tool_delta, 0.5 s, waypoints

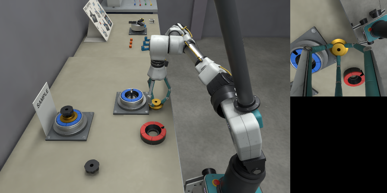R 54 658 804, 0 100 0, 48 0 -88, 45, tips 0 -29 200, 25 15 200, -24 14 200. Base. Camera 693, 0 62 79, 100 0 0

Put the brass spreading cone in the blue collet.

R500500498500500500481t500531488i463479483m535479483 B500500500
